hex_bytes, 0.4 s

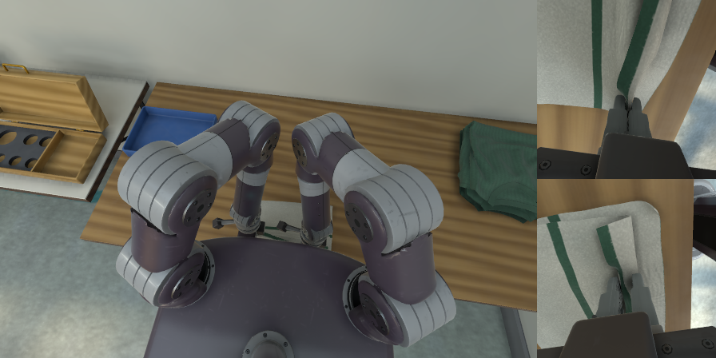R 122 859 202, 0 100 -1, -16 -1 -99, 15. L -57 844 238, 0 100 0, -16 0 -99, 6. Base. Head 8 62. Camera 880, 0 88 47, 100 0 0

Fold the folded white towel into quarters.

80481F7E98097FF801D9B800800800800800800F34800800800800800
